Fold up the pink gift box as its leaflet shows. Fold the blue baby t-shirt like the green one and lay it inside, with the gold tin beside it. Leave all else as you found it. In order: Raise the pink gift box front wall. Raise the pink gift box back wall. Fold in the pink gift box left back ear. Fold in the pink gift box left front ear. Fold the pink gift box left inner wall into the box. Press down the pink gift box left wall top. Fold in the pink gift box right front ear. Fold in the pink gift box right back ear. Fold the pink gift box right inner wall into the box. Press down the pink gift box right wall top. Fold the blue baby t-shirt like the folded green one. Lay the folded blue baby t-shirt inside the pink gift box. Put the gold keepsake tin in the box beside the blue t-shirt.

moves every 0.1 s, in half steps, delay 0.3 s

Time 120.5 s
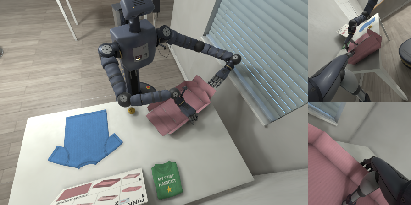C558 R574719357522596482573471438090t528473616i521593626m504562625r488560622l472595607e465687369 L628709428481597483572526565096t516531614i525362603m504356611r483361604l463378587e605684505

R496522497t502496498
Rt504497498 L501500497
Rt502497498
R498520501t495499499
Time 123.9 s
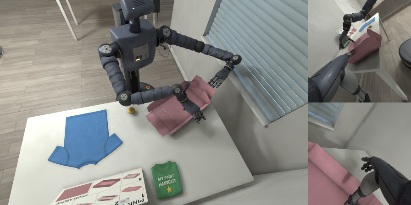C558 R575705354523595481573470439096t522472616i524623616m504593629r487591624l467610598e467681368 L628709428481597483572526565096t516531614i525362603m504356611r483361604l463378587e605684505

Ri501506495m500517494r499516493
R498498501i501506495m500517492r499516492l499504495
R491496509501500502500i500506495m500516491r498515491e496492495
R483494517504500505500i500505496m500516490r499512492e492490493
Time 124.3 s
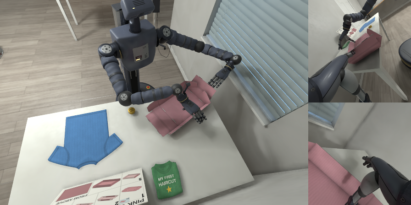C558 R575705354523595481573470439096t522469614i524628612m504616625r486613619l464618591e467681368 L628709428481597483572526565096t516531614i525362603m504356611r483361604l463378587e605684505

R471492529506500508500m500513491l499503496e488494493
R463492539509500509500i500501499m500510492e485496492
R459490544509500509500m500508494
R459492544510500511500m500505496
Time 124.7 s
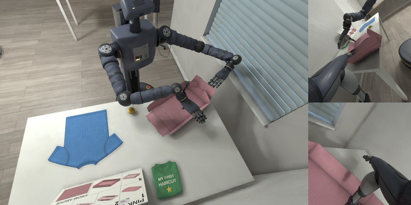C558 R574705356522596482573472438096t521468614i525633608m504638615r484632609l464620590e466680367 L628709428481597483572526565096t516531614i525362603m504356611r483361604l463378587e605684505

R460494543510500511500m500503497
R464496541508502512500
R466498540508502512500
R468496541510500511500
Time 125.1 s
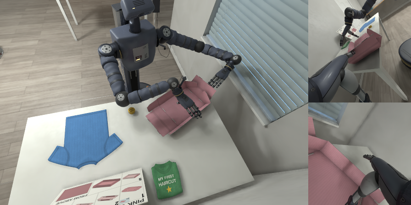C558 R565703365515598488575481437096t521468614i525634607m504650606r484635607l464620589e463680366 L628709428481597483572526565096t516531614i525362603m504356611r483361604l463378587e605684505

R470498540510500513500
R473500541510500513500e504492500
R477500540510500513500
R478502539511502515500
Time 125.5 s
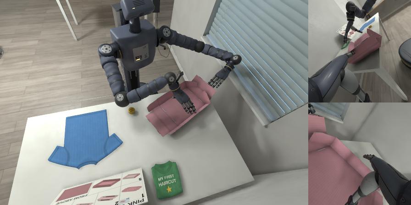C558 R558703374507600494576491435096t521468614i525634607m504650604r484635607l464620589e462680365 L628709428481597483572526565096t516531614i525362603m504356611r483361604l463378587e605684505

R478506539514502516500
R480510538515502517500e512490503
R481516535515504517500e511480499
R483520534515504517500e510474498
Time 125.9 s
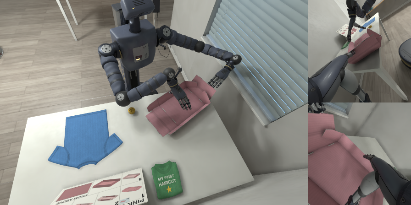C558 R553703382499600501576501435096t521468614i525634607m504650604r484635607l464620589e464679366 L628709428481597483572526565096t516531614i525362603m504356611r483361604l463378587e605684505

R485524534515504517500e511478499
R488524532514504516500e509482500
R491520524512502512500e506482499
R492514517509502509500e507486501
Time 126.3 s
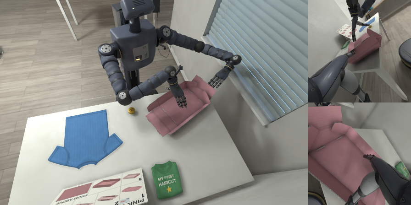C558 R548705391487598512573517434096t521468614i525634607m504650604r484635607l464620589e467675366 L628709428481597483572526565096t516531614i525362603m504356611r483361604l463378587e605684505

R497506508e502492499
hold
R500500500
hold
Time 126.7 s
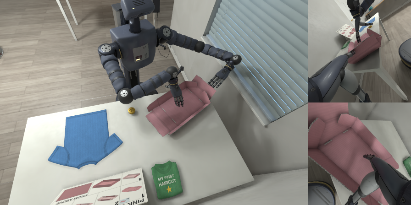C558 R545710397477595522569532435096t521468614i525634607m504650604r484635607l464620589e468672366 L628709428481597483572526565096t516531614i525362603m504356611r483361604l463378587e605684505

hold
R500504500
R500510500
R500512500
R497512499
R497512499
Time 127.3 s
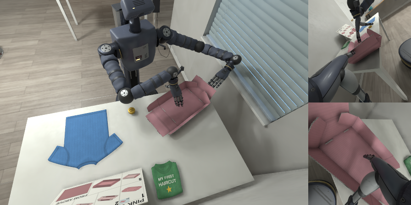C558 R545711398477595523568532435096t521468614i525634607m504650604r484635607l464621589e468672366 L628709428481597483572526565096t516531614i525362603m504356611r483361604l463378587e605684505

R500512500
R500510500
R500510500
R500512500
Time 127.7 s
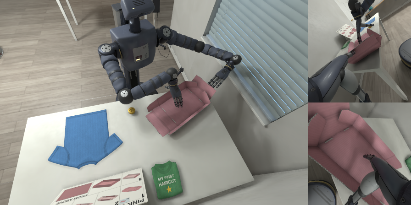C558 R545713398477595522568533434096t521468614i525634607m504650604r484635607l464621589e468673366 L628709428481597483572526565096t516531614i525362603m504356611r483361604l463378587e605684505

R500512500
R500512500
R500512500
R498512501
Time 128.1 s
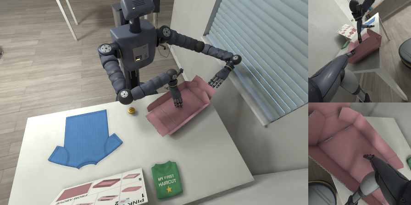C558 R545716398477595523568532435096t521468614i525634607m504650604r484635607l464621588e468674366 L628709428481597483572526565096t516531614i525362603m504356611r483361604l463378587e605684505

R498510501
R500508500
R500508500m501499502
Rm501497505
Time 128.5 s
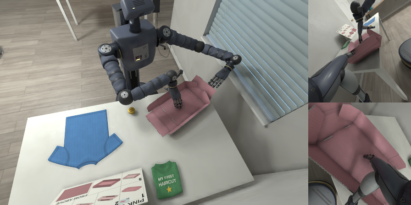C558 R545718398477595523568533435096t521468614i525634607m504650604r484635607l464621588e468676367 L628709428481597483572526565096t516531614i525362603m504356611r483361604l463378587e605684505

Rm502495506
R500500500501500502500
R500502500m502497503 Lm501500499
Rm502499500
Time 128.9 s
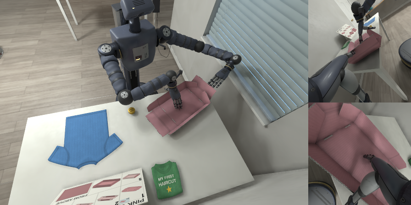C558 R545719398478595522568531434096t521468614i525634607m504651604r484635607l464621588e467676367 L628709428481597483572526565096t516531614i525362603m504356611r483361604l463378587e605684505

Rm501502497
Rm501504494
R500502500m500503496 Lm499499500
R500502500504498503500
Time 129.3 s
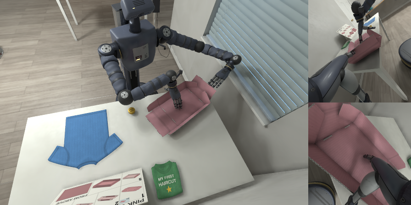C558 R545719398478595521568530434096t521468614i525634607m505650606r484635607l463621588e467676367 L628709428481597483572526565096t516531614i525362603m505356610r483361604l463378587e605684505

R500504500m499499502 Lm499500501
R500508500i501499500m498496505 Lm499499501
R500510500m498494507r500499501l500501499 Lm500499500
R499510498503500501500i502498501m499493508
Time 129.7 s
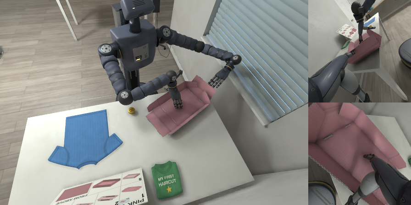C558 R545719398477595522568532434096t521468614i524634607m505653601r484635607l463622588e468676367 L628709428481597483572526565096t516531614i525362603m504356611r483361604l463378587e605684505

R497510495m499493508r500499501 Lm501498497
R498512490504502503500i501498502m500492509l500499500 Lm501500499
R497512484i499500501m500491509
R497514479505504506500i499501500m499491508r500501499l500499501 Lm501501500
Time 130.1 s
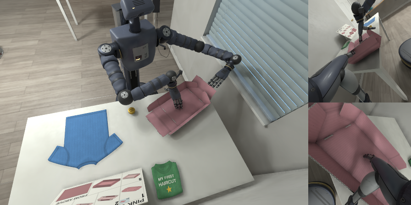C558 R545720398478595521569531434096t521469614i525633607m504653603r484635607l463622587e467677367 L628709428481597483572526565096t516531614i525362603m504356611r483361604l463378587e605684505

R496514473505506506500i499501499m496496504 Lm500501500
R495516471m491499500
R496514473506506508500i500501499m488500498
R496512478m488501496 Lm500499500
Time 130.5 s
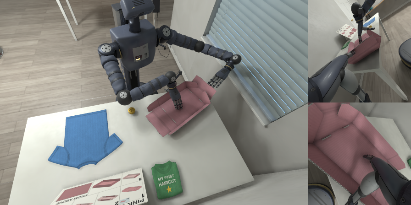C558 R546719396480596520569529434096t521468614i525633608m509648608r484634608l463621587e466677366 L628709428481597483572526565096t516531614i525362603m504356611r483361604l463378587e605684505

R496512482505506506500m490499499
R496512486m493497503r501499501
Rm502495507r501498502
Ri499499501m510495507
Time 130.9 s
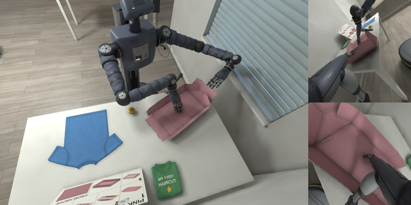C558 R545720391480596521567529432096t521468614i525634607m503652603r484635607l463621588e464677365 L628709428481597483572526565096t516531614i525362603m504357611r483361604l463378587e605684505

Ri498499501m513495507r499497503
Ri497499501m513495507r497497502
R498512501507500506500i496499500m513493508r495498502
R499516503i496500500m513491508r494498500
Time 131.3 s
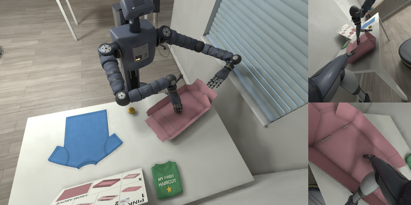C558 R545720389480596521566529431096t521469614i526634607m499652602r485635607l463621588e464677365 L628709428481597483572526565096t516531614i525362603m504356611r483361604l463378587e605684505

R499518503i498501498m513496503r495500499
R500520504i501501499m512502496r498501498
Ri505505495m508502495r502503497
Ri507505495m502502496r505504497
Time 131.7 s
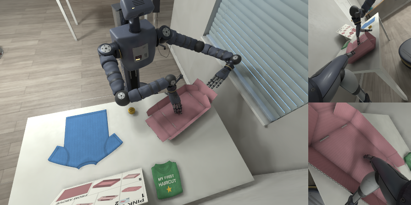C558 R545720388481596521565528430096t521468614i523633608m505652604r482633609l463621588e463677365 L628709428481597483572526565096t516531614i525362603m504356611r483361604l463378587e605684505

Ri509505495m493499501r508502499
Ri510504495m487492509r509497504
Ri509504495m487489512r509495505
Rt499504502i501505494m489493509r504498502
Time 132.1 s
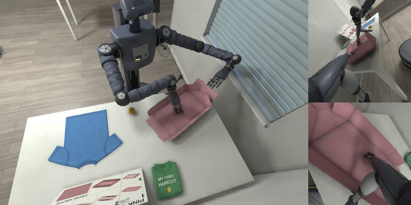C558 R545721389481596521565528430096t521468614i523636605m513655599r481636605l463621588e463677365 L628709428481597483572526565096t516531614i525362603m504356611r483361604l463378587e605684505

Rt499513507i494496504m496497504r500500499
Rt498523510i492493507m498499502r499501499
Rt497522508m500498502r499501499
Rt494526506i496500500m500493508r501495505
